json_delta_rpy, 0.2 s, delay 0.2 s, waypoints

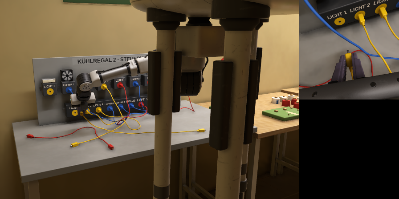R 844 201 100, 61 -5 -79, -8 -100 1, 14. Base. Camera -566 554 508, 86 -45 -24, -46 -89 0

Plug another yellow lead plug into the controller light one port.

{"arm": {"position": {"x": 72.6, "y": -1.1, "z": -20.2}, "rotation": {"roll": 0.3, "pitch": -0.2, "yaw": 1.0}, "grip": 0.00}, "base": {"forward": 0.1, "left": 0.7, "turn_left": 0.0}}
